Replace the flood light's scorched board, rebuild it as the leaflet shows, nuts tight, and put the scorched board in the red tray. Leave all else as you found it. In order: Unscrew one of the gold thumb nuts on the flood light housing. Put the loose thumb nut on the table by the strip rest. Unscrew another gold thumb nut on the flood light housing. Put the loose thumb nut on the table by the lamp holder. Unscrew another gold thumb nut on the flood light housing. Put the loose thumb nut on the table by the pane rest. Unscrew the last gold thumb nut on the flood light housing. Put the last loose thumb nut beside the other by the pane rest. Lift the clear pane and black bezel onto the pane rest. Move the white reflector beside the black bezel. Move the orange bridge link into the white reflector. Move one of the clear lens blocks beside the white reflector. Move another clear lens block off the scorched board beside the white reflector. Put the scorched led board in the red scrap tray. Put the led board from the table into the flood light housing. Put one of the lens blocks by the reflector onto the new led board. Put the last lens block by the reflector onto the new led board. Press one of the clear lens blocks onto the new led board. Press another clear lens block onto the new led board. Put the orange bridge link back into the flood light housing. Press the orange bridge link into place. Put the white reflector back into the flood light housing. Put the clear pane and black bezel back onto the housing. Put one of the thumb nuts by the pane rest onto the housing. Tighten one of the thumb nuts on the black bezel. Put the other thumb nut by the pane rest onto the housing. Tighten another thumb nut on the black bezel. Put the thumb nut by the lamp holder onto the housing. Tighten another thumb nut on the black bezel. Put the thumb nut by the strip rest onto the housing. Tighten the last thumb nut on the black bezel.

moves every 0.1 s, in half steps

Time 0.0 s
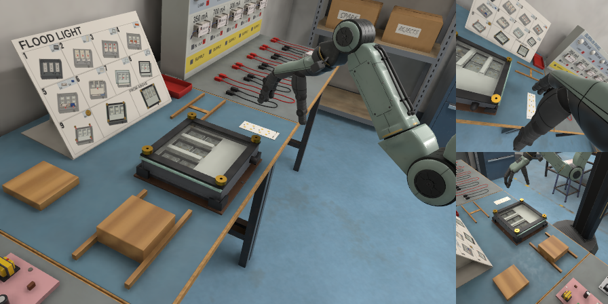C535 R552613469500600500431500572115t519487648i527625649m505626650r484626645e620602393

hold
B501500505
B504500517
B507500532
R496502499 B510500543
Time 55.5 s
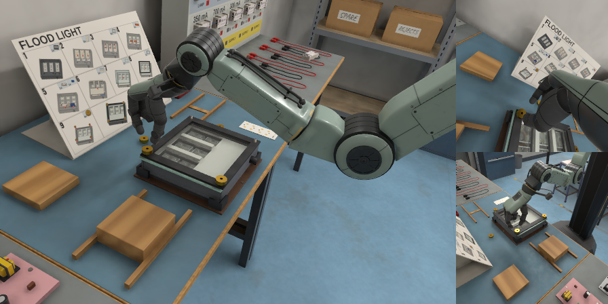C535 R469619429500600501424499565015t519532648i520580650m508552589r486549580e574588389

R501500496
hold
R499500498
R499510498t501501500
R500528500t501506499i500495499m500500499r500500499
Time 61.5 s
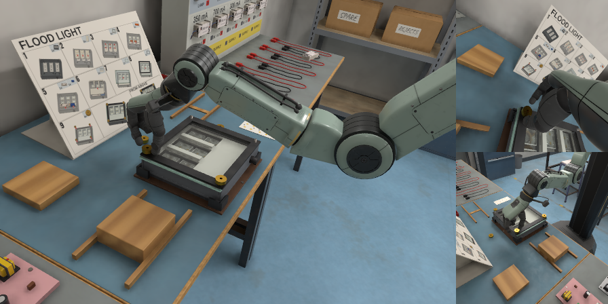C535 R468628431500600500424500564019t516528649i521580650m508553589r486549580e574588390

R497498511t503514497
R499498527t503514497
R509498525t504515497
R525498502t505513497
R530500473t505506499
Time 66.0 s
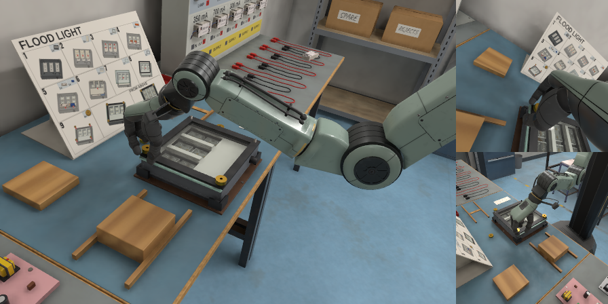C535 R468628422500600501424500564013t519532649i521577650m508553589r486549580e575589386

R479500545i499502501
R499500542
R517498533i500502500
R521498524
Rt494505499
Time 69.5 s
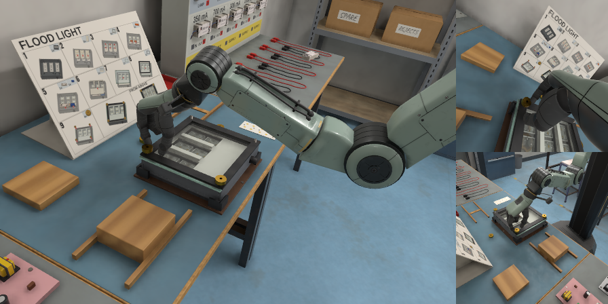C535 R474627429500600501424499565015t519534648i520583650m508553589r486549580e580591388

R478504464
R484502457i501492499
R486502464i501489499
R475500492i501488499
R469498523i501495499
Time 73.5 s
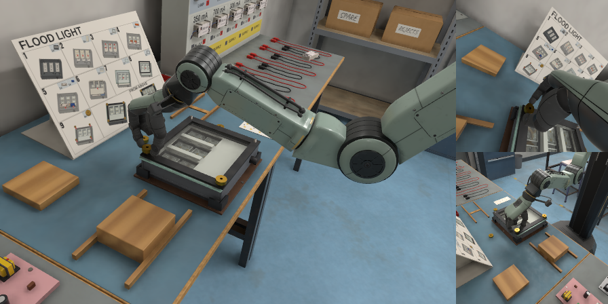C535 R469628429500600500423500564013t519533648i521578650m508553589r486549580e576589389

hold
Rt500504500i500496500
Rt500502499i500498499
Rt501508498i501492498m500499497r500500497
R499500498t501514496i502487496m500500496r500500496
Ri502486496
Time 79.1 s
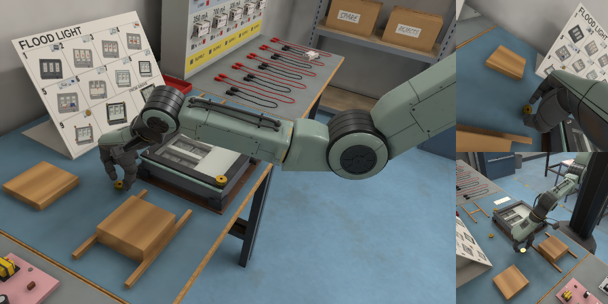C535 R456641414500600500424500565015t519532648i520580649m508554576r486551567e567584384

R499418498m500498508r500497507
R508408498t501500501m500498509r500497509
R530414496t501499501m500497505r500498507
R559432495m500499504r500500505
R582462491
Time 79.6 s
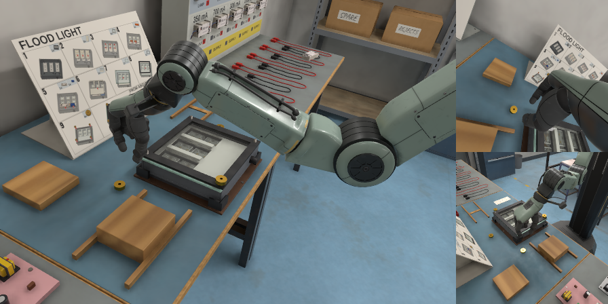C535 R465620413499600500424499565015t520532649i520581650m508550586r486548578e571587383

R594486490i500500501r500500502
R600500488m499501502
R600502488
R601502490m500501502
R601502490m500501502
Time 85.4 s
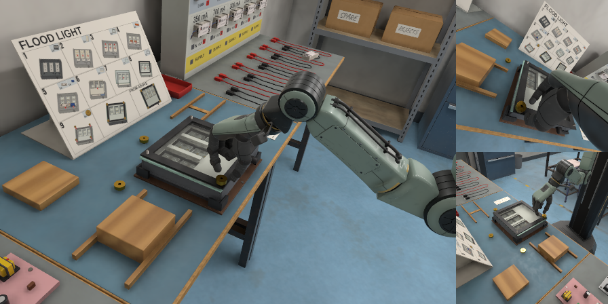C535 R517628412500600500424500565011t517536648i521579650m508552590r486548579e618605376

R515500455t502498501
R494500462t502497501
R479502468
R480502462i501493499
R487502458t500499500i501490499
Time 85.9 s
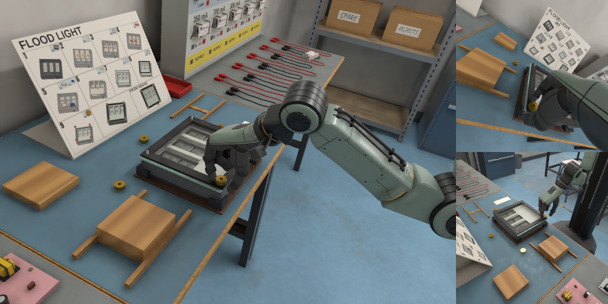C535 R514628402500600500424500565017t519533649i520587651m508552590r486548579e619605374

R483500482i501488498
R473500513i501490498
R472500536i500499500
R483500546i499503501
R504498538
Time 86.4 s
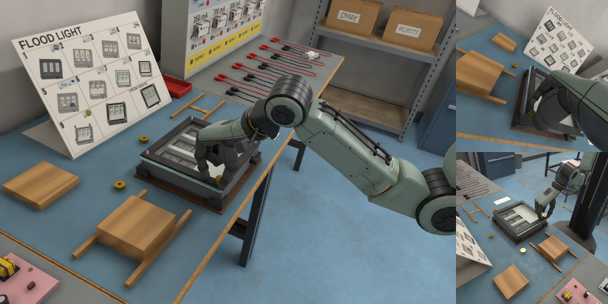C535 R509628408500600499424501565018t523529649i520578650m508552590r486548579e613604376

R520498528i500502500
R518500520t494506499
Rt493508499
Rt494510498
Rt496511498
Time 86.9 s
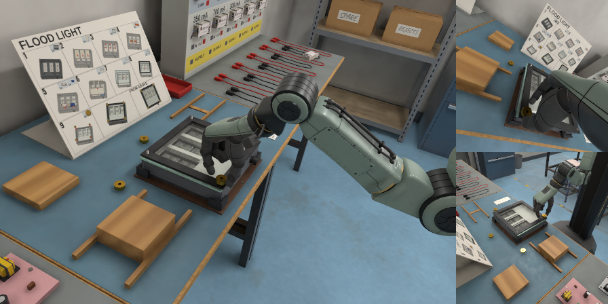C535 R512628410500600500424501565021t518526650i521579650m508552590r486548579e615605376

Rt498513497
Rt500513497
Rt501514497
R496498501t502514497
R495498505t503513498
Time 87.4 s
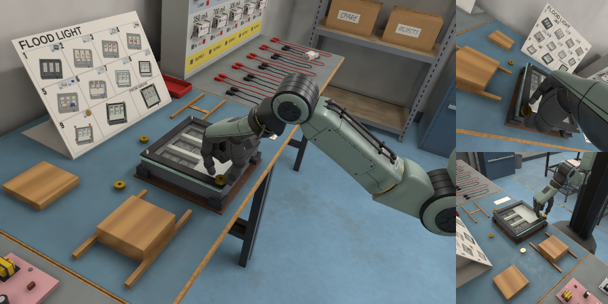C535 R513628410500600500424501565016t516530648i521579650m508552590r486548579e615605376

R497498521t504513498
R504496530t505513498
R520498511t505513498
R531500484t505508498
R525500462t501496501
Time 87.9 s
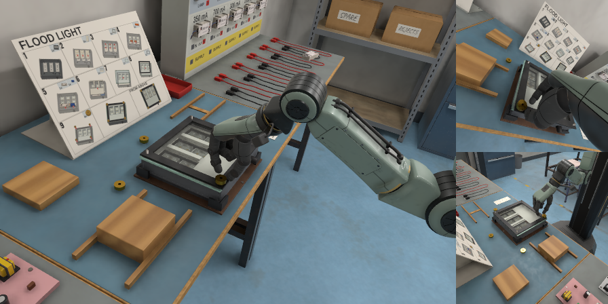C535 R516628413500600500424500565003t521543646i521579650m508552590r486548579e619605376

R511498456t499490502
R490500463
R479502468t499494501
R482502461i501491499
R488502462i502489498
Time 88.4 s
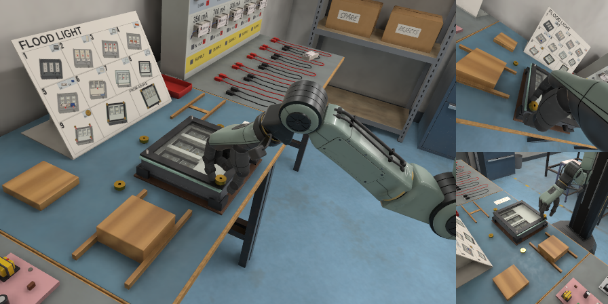C535 R514628402500600500424500565018t519533649i519587651m508552590r486548579e619605374

R480500487i502487498
R471500516i501489498
R473500540i500499500
R489500546i499503501
R509500535i499504501
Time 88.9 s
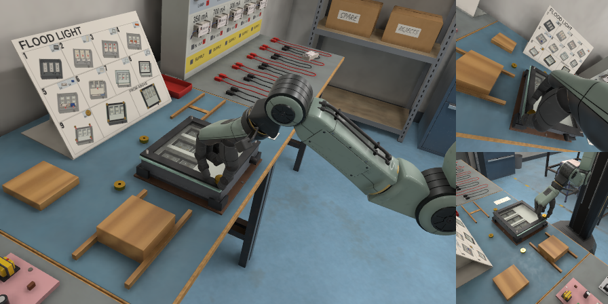C535 R510628408500600499424501565017t523529649i521578650m508552590r486548579e613604376

R520498530
R518500539t494506499
R514502538t494509498
R520500513t496511498i500501500
R531500484t499505499
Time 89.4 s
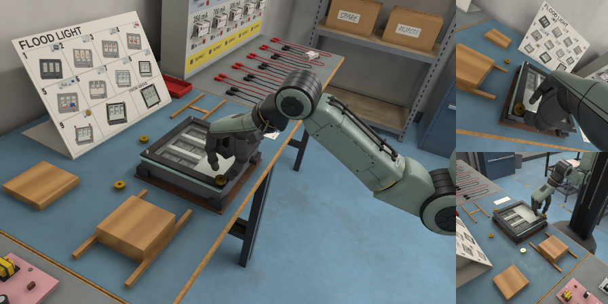C535 R515628414500600500424500565012t518534648i520579650m508552590r486548579e617605376

R527498462t501499500
R511498456
R490500463t502498501
R479502466
R481504459i501492499
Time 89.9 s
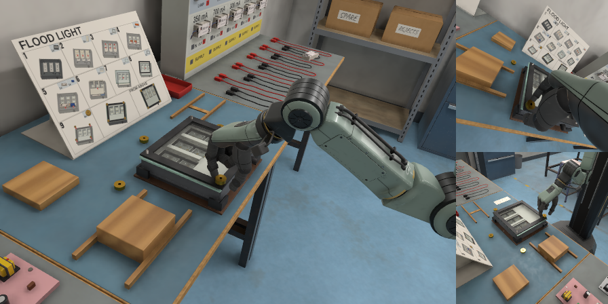C535 R515628404500600500424499566018t519533649i519589651m508552590r486548579e619605375

R488502462i502489499
R480500487i502487498
R470500518i501489498
R473500540i500499500
R489500546i499503501
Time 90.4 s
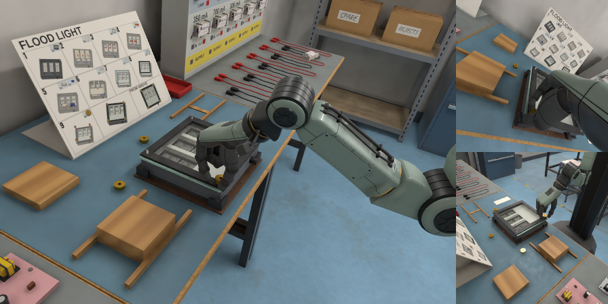C535 R509628406500600500424500565013t520532649i521576650m508552590r486548579e613604375

R509500535i499504501
R521498532t497502499
R518500539t494505499
R514500538t493508498
R522500513t495511498
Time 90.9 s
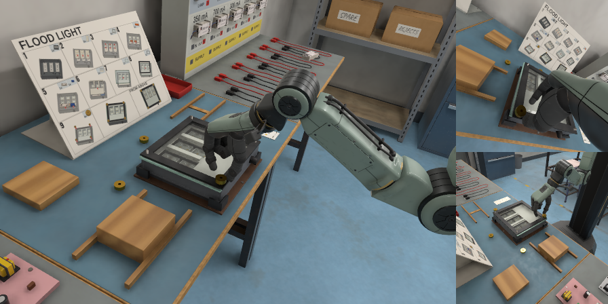C535 R513628414500600500424500565017t519529649i520579650m508552590r486548579e615605377

R531500484t499507499
R525500462t501500500
R511498456t502498501
R490500463
R479502466
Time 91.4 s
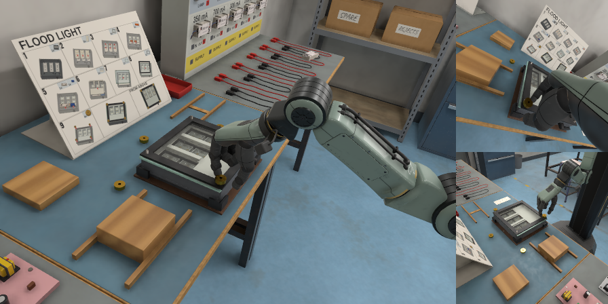C535 R517627406500600501425499566017t519533649i519587651m508552590r486548579e620605375

R481502459i501492498
R488502462i502489498
R480500487i502487498
R472500518i501490498
R473500538i500499500
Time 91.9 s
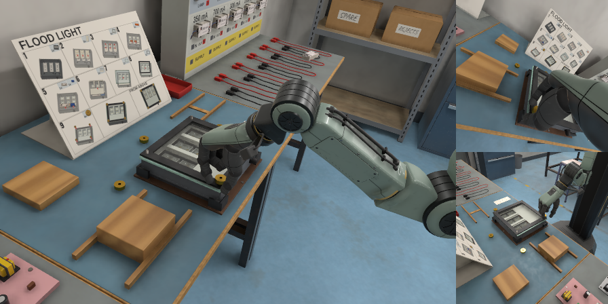C535 R510628403500600500424500565012t519533649i521576649m508552590r486548579e615605375

R487500545i499503501
R510500537i499504501
R522498527t498502499
R515500519t494505498
Rt493507498
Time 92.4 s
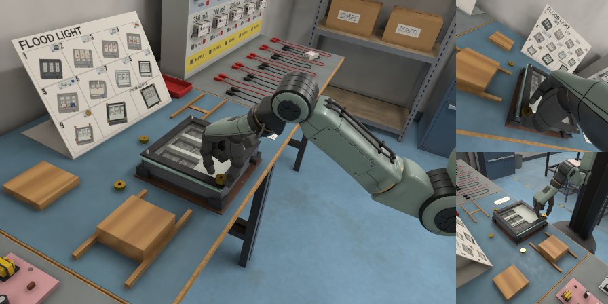C535 R512628410500600500424500565020t521526650i520579650m508552590r486548579e615604376

R499500504t495509498
Rt497511498
Rt498511498
R498498509t500512498
R500500523t501512498
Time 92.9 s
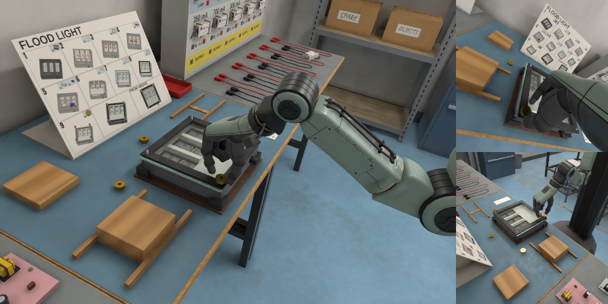C535 R513628411500600500424500565018t516529649i520579650m508552590r486548579e615605376

R505498528t502512498
R519498509t503512498
R530500482t503507499
R527500462t502496501
R512498458t501492502
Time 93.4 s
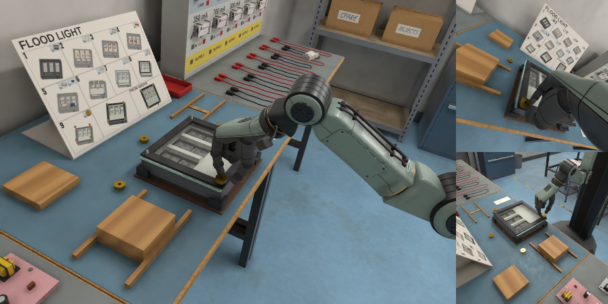C535 R518627409500600500424500565009t519538648i520581650m508552590r486548579e620605375

R491500465
R479502466
R481502459i501492499
R488502462t500499500i502489498
R480502487i502486498
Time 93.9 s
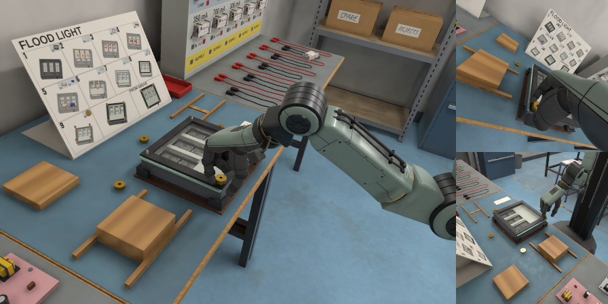C535 R514628400500600501424500565014t519533649i521581650m508552590r486548579e618605374

R470500518i501489498
R473500540i500499500
R489500544i499504501
R509500535
R521498532
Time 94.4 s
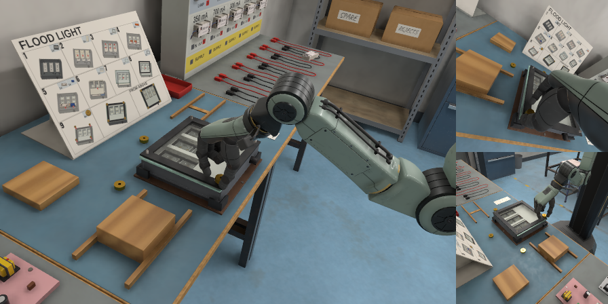C535 R511628409500600500424500565019t525527650i520579650m508552590r486548579e613604376

R518500539t494505499
R514500538t494509498
R520500513t496511498
R531500484
R527498462t501500500
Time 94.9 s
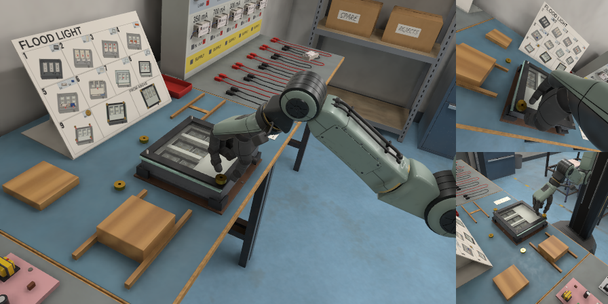C535 R517628412500600500424500565011t518535648i520579650m508552590r486548579e618605376

R511498456t502498501
R490500463
R479502466t501498500
R483504459t500499500i501492499
R488502462i502489498
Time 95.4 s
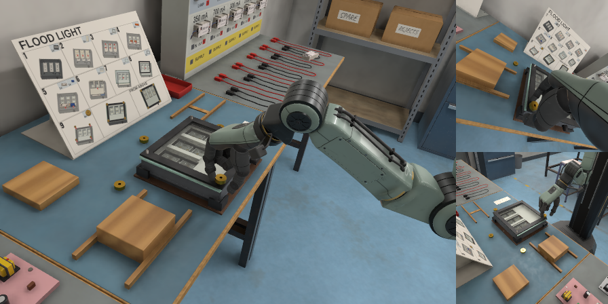C535 R514627402500600500424500565018t519532649i519588651m508552590r486548579e619605374

R480502487i502487497
R470500518i501489498
R473500540i500499500
R489500546i499503501
R509500535i499504501
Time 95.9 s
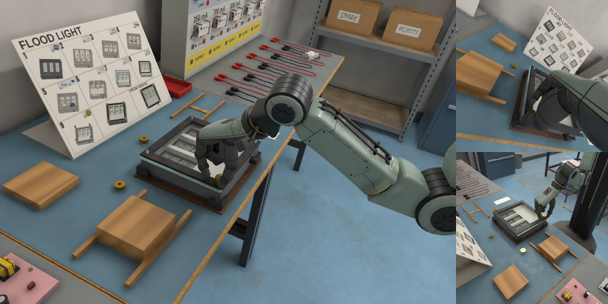C535 R510628408500600499424501565017t523529650i521578650m508552590r486548579e613604376

R521498532
R518500539t494506499
R514500538t494509498
R520500513t496511498
R530500488t499505499
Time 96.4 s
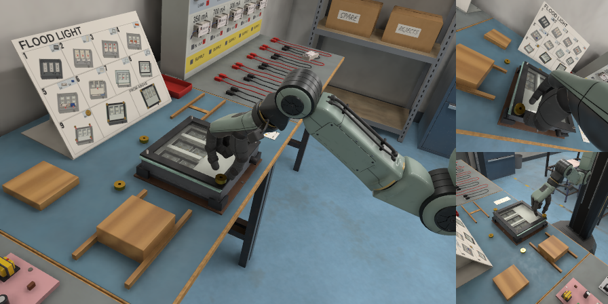C535 R515628414500600500424500565013t518534648i520579650m508552590r486548579e616605377

R521498484t501500500
Rt502498501
hold
R498502501
R502500493t500499500
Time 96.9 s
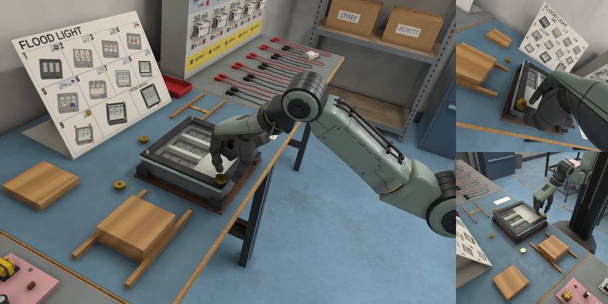C535 R517627412500600500424500565013t519533649i520579650m508552590r486548579e619605376

R506500476
R502500462
R490500463
R481500468
R484502463i501492499
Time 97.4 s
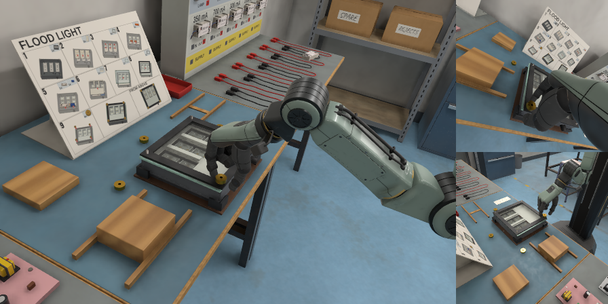C535 R515627404500600500424499565018t519532649i519587651m508552590r486548579e619605375

R488502464i501489498
R480500489i501489498
R476500519
R496502538i500501500
R516502539i499503501
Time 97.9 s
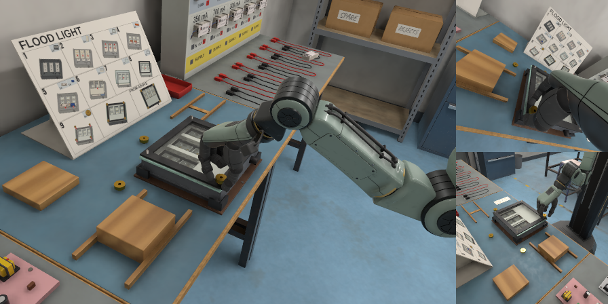C535 R512628406500600500424500565013t519532649i521577650m508552590r486548579e615605375

R516498521
hold
hold
hold
hold
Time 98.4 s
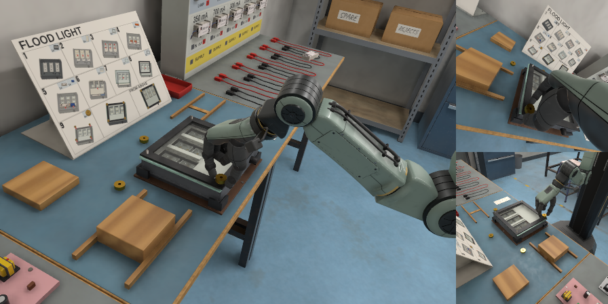C535 R513628408500600500424500565014t519532649i520579650m508552590r486548579e617605375

Rt500502500i500498500
Rt501505500i501494500
Rt500506500i501493500
Rt500502500i500498500
Rt501506498i501494498m500500499
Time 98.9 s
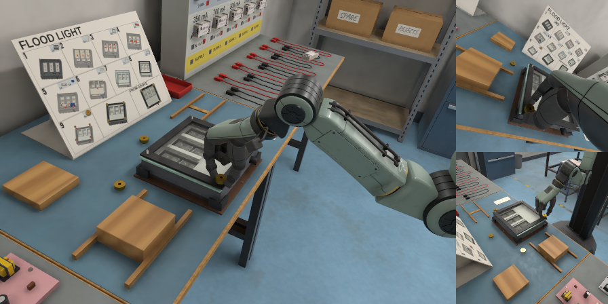C535 R513627408500600500424500565011t519535649i521577651m508552590r486548579e616605375

Rt501512496i502488496m500500496r500501497
Rt502516495i503483494r500500496
Ri502484495m500500496
Rm500500496r500500497
Rm500500496r500500497
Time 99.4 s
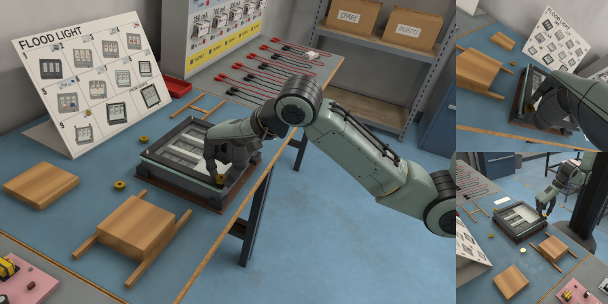C535 R513627408500600500424500565009t520536648i521575650m508553584r486548574e617605375

Rt501515496m500500496r500500497
Rm500500496r500501497
R500498500m500500496r500501497
R500494500
R500488500m500501497r500501497
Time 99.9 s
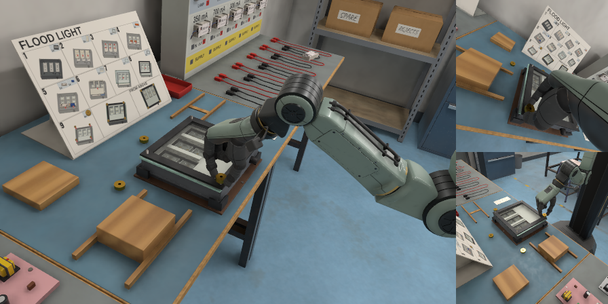C535 R513627408500600500424500565009t520536648i521575650m508553578r486549570e616605375

R500484500
R500480500
R500476500r500502499
R500480500
hold
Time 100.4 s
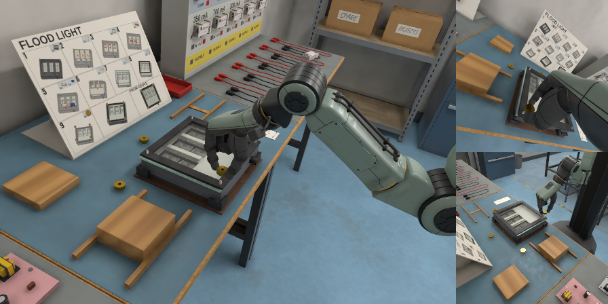C535 R513622408500600500424500565009t520536648i521575650m508554576r486552567e614604376

hold
R472500497
R442500492
R418502486
R405502484
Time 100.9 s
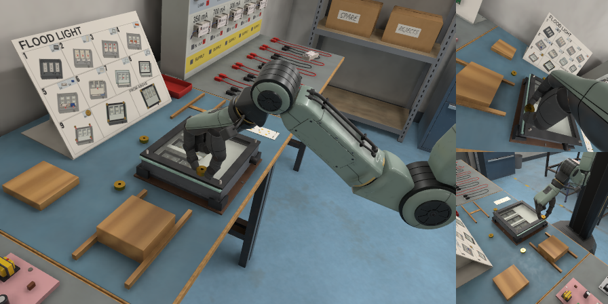C535 R500622405501600500424500565009t520536648i521575650m508554576r486552567e604602377

R401498485
R401498485
R401500487
R399500485
R399498485
